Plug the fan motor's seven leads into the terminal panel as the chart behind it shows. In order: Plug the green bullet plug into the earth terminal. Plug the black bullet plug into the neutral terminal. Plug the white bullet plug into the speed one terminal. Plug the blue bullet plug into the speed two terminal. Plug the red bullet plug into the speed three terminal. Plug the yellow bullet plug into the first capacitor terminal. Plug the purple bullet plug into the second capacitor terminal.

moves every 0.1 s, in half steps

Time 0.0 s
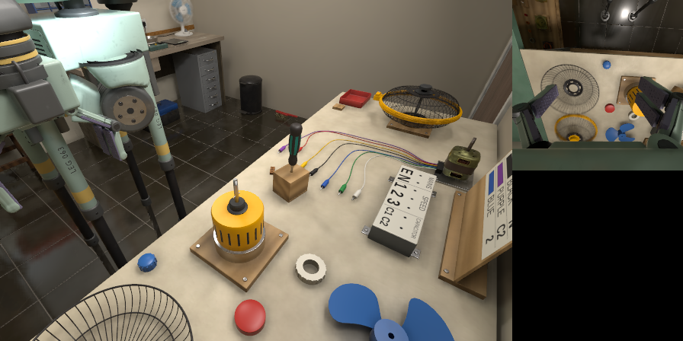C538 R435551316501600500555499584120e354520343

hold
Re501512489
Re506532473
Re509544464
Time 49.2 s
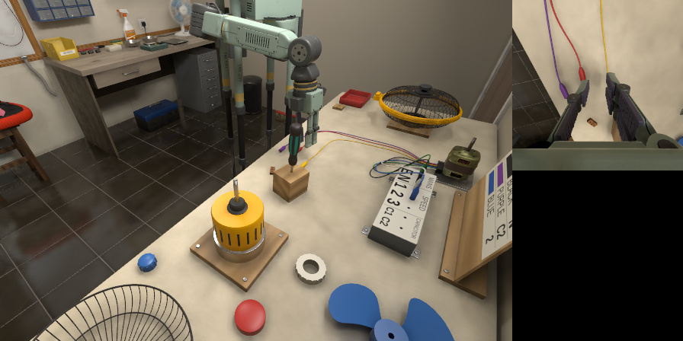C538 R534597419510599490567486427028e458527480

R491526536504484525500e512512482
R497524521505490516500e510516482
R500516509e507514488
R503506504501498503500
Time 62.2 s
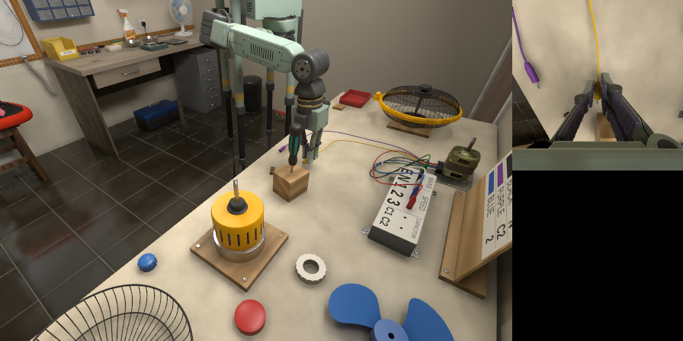C538 R535600402513599496569488428011e466532471

R515476476508538456500
R513482477509540455500
R514484478509540455500
R514486478509540455500
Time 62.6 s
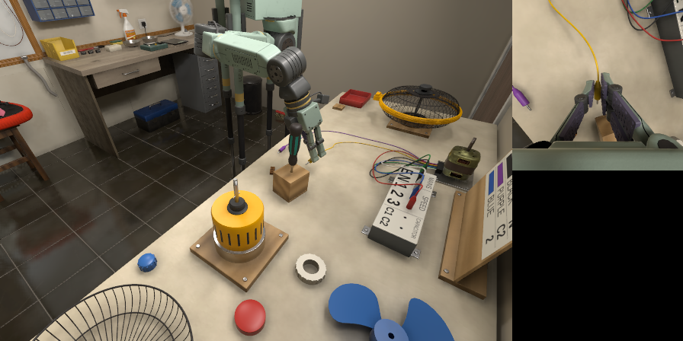C538 R538596398538593496545478413011e459540474

R513488480508540456500
R513490480511542456500
R516490479511542456500
R515490476511542456500
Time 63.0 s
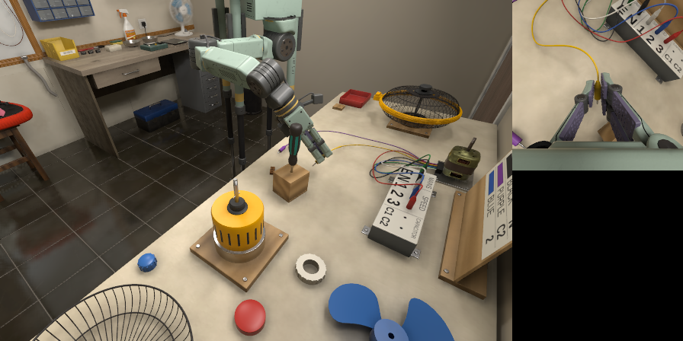C538 R540594394562577487510475404011e452551479

R515490476511542456500
R521490475511542456500
R522490473512542458500e484534521
R524492470511542460500e490524515
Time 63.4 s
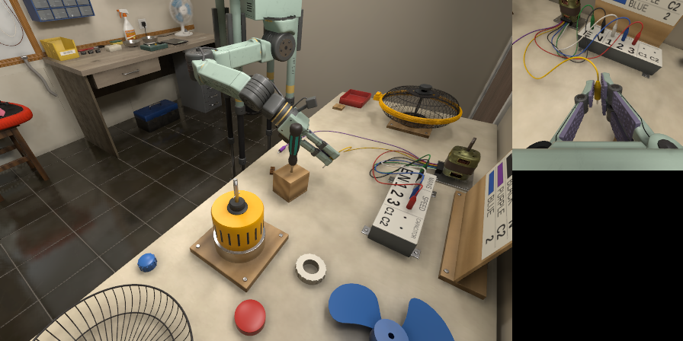C538 R545591388578555469470488405011e448560483

R526490466511542460500
R532488458511542463500
R538486448510540469500
R546484437504536477500
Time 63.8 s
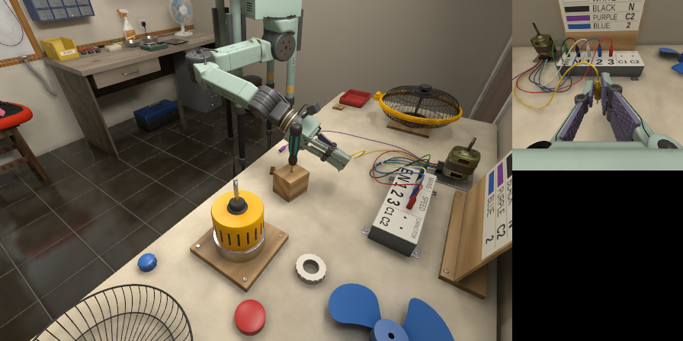C538 R551589379577538449443507418011e449560482

R550484429496532486500
R552486426489526491500
R551486423481522497500
R547492423476520498500
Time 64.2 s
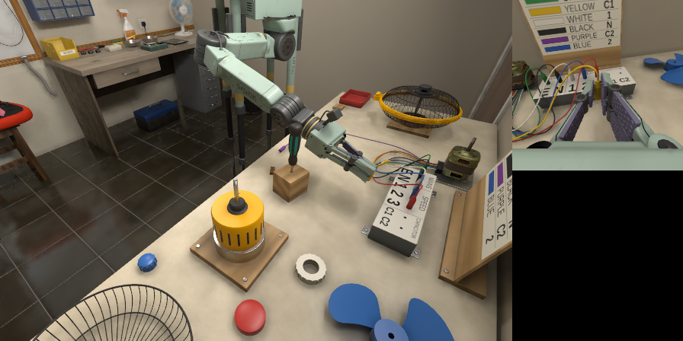C538 R562587365569528433429508430011e462542470

R547494419472520496500
R543502421474518493500
R542510427479516493500
R533514445485510494500
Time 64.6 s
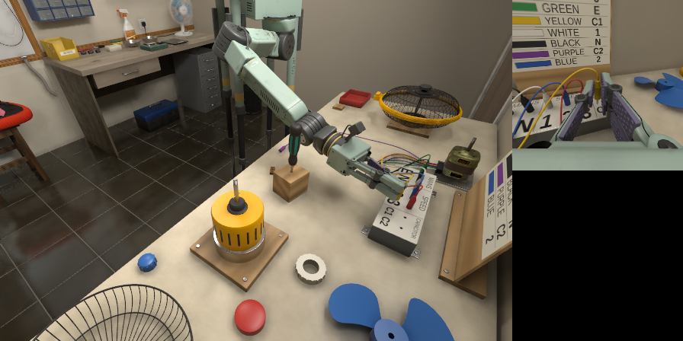C538 R571587349561512422421500438011e480540459

R524514465492506498500
R510510482
R506504494
hold
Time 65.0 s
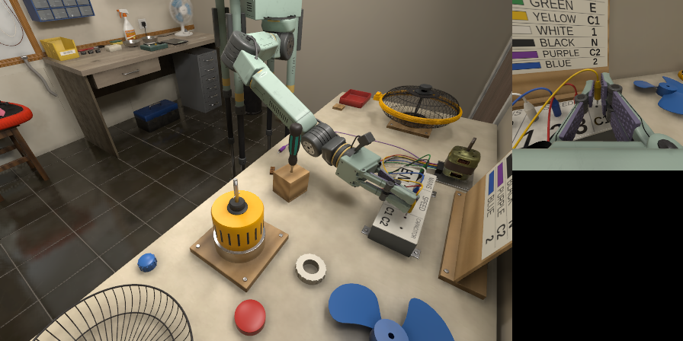C538 R573589344559509420420499440011e485544456

hold
hold
R500504500498500499500
R500510500
R500516500
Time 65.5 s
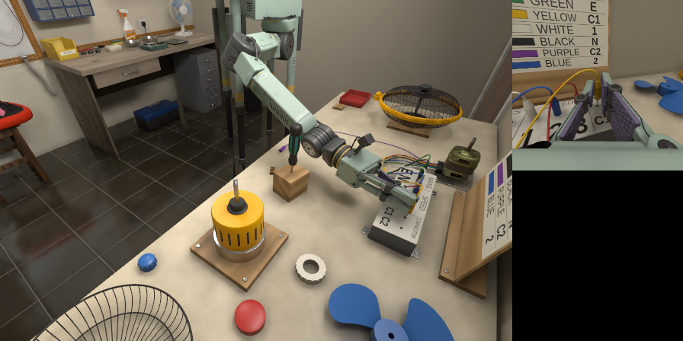C538 R574589344559508420420499440011e485546456

R500518500
R500522500501500503500
R500534500
R500538500504500505500
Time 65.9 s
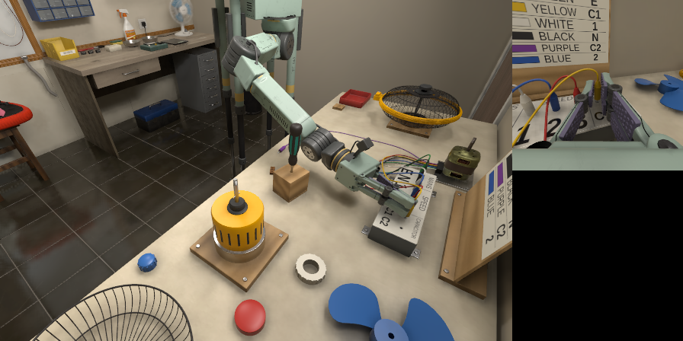C538 R574592344559508420420498440011e485548456

R500538500507500504500
R500540500509500505500
R500536500
R500522500505500503500
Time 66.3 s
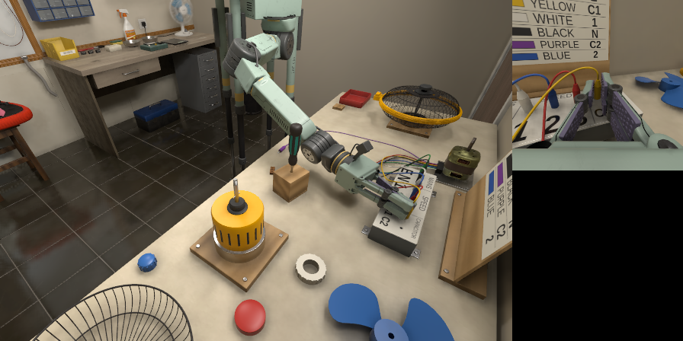C538 R574594344559508420420498441011e486549455

R500504500502500501500
R500498500
R498494499500500500500
hold
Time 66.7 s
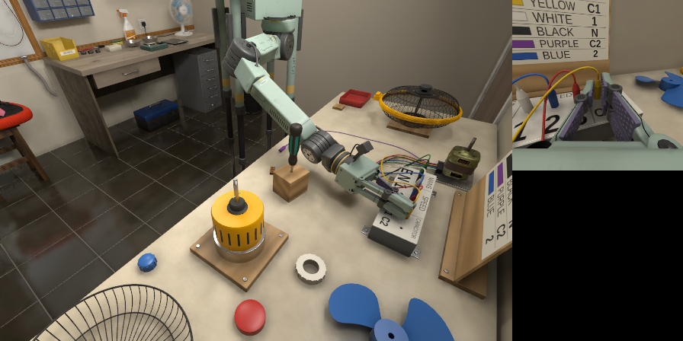C538 R574594344559509420420499441011e485549456

hold
R500494500500500500512
hold
hold
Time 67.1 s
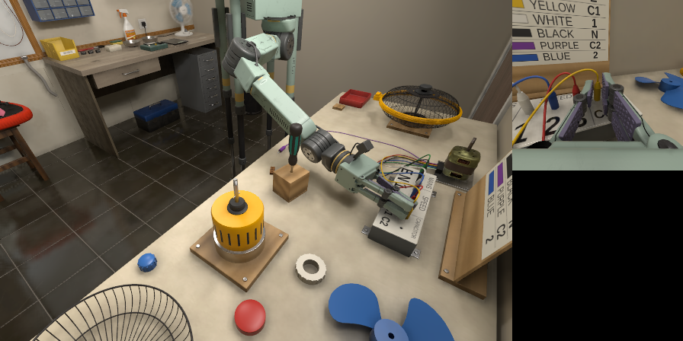C538 R574593344559509420420499440017e485548456

hold
R498502504
R491498513502500508500
R484494521507500520500
